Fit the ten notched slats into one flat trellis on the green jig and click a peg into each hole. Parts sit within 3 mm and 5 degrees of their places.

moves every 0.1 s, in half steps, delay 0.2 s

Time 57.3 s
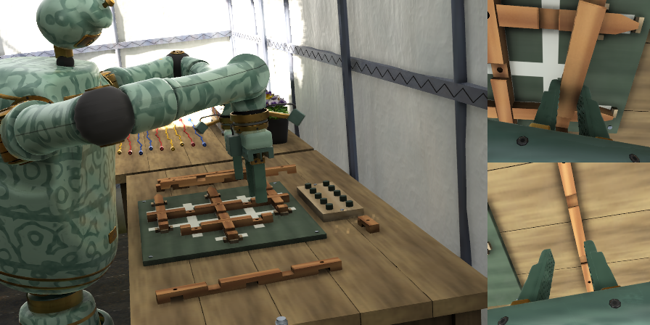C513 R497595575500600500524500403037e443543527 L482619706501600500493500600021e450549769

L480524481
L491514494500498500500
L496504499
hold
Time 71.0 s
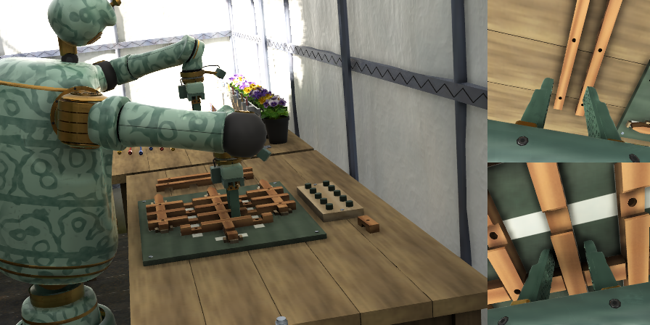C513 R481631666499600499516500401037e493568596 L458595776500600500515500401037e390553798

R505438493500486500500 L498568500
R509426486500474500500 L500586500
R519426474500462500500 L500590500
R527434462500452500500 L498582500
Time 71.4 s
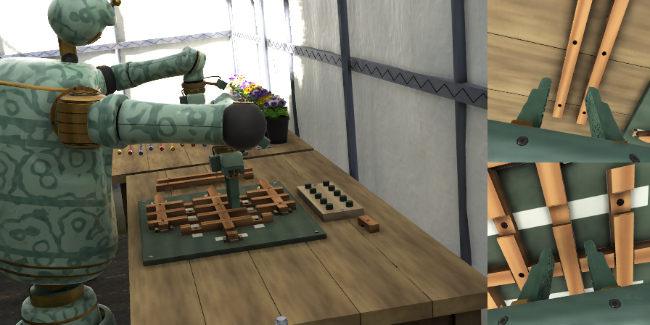C513 R482619665500600500525500403037e493561594 L458608776500600500515500401042e389559798

R535446452500448500500 L498562500
R538460446500446500500 L498542500
R540472443498444500500 L500520500
R540480443498444500500
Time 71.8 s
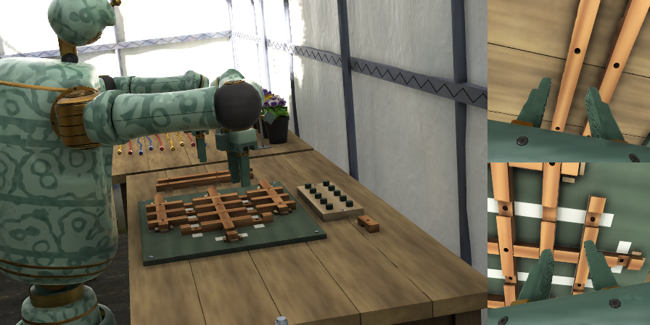C513 R489608656500600500558500419037e491551583 L458622776500600499515500401042e388564798

R540484445500442500500
R540488445500442500500
R540488445500442498500
R538488446500442498500
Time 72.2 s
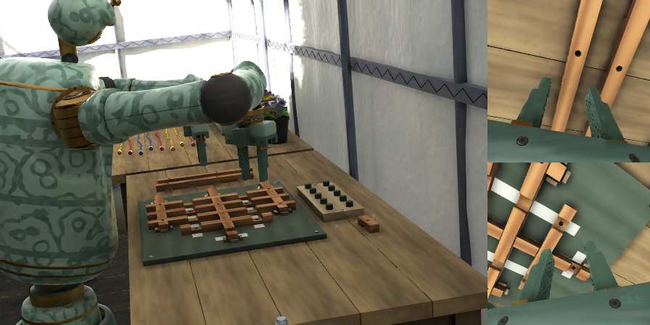C513 R498604644499600500586501449037e486547573 L458623776500600500515500401042e388565798

R536488446500442500500
R538488446498442500500
R538488446498440498500
R538488446500442498500
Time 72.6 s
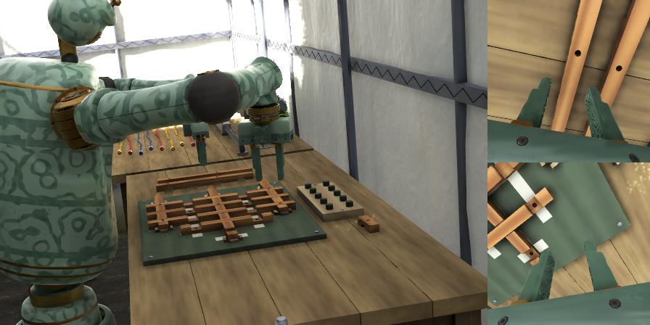C513 R506602633499600500599501488037e482545565 L458623776500600500515500401042e388565798

R540488445500442500500 L498500498
R542488443500442500500
R541488441498444500500
R543488441498446498500
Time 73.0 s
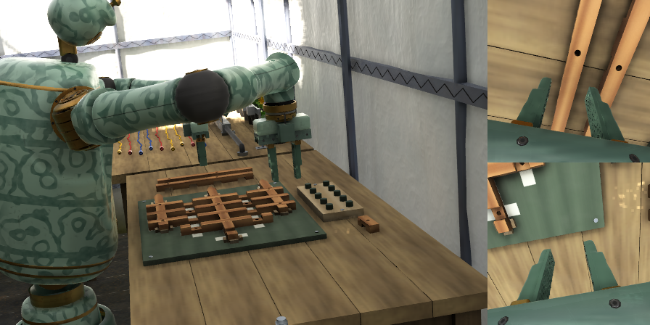C513 R514600622499600501595500530037e477543560 L458623776500600500515500401042e388565798

R545486438500448498500
R545486436500452500500
R541488441500460500500
R535488450498468498500
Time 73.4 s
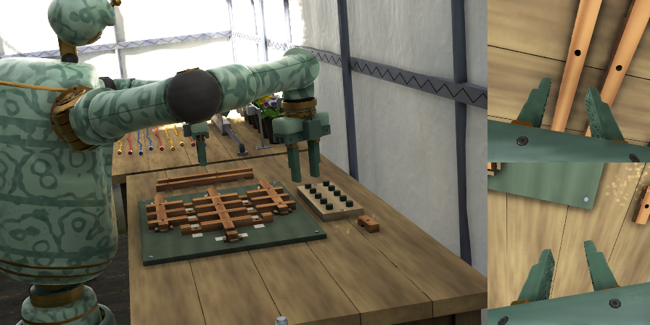C513 R524597609499600501578500562037e474543556 L458623776500600500515500401042e388565798

R527490460498480498500
R521492469500490500500
R511496484500496500500
hold
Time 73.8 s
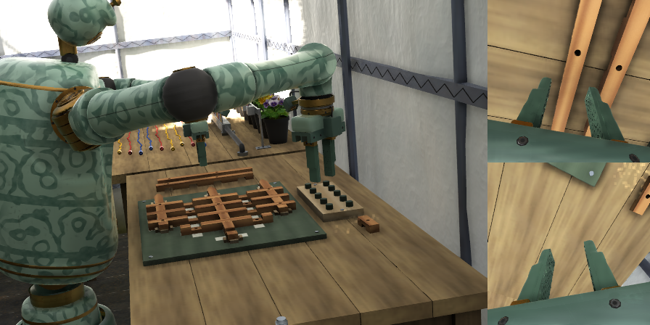C513 R530596600499600501567500574037e474542555 L458623776500600500515500401042e388565798

hold
hold
L502514498
L503532495
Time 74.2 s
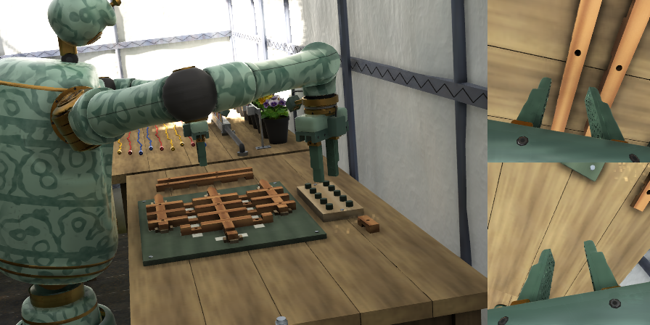C513 R531595600500600500567500575037e474542555 L458623776500600500515500401042e388565798

L504542497
L502540498500500500492
L500534498
L498524500
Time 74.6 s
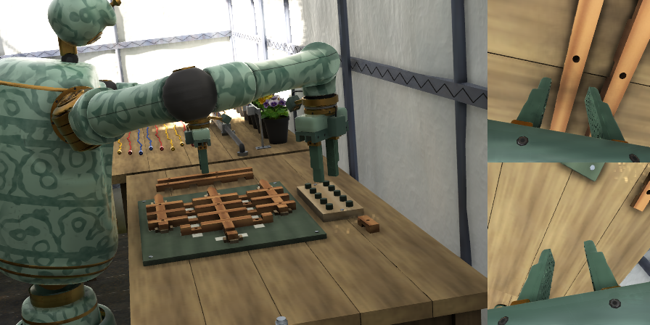C513 R531595600500600500567500575037e474542555 L459630775500600499515500401035e389568797

L500510500
hold
hold
L498500500500500500466
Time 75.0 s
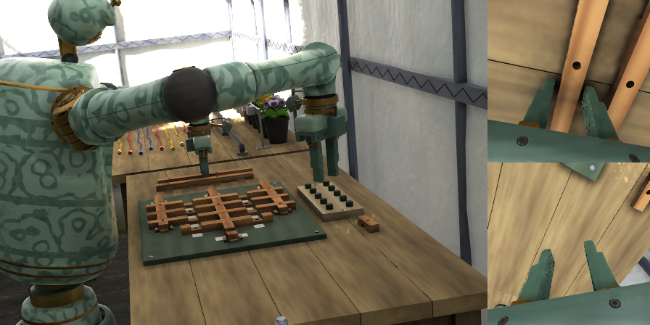C513 R531595600500600500567500575037e474542555 L459634775500600500516500401034e390569797

hold
hold
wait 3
L498480500
L500460498
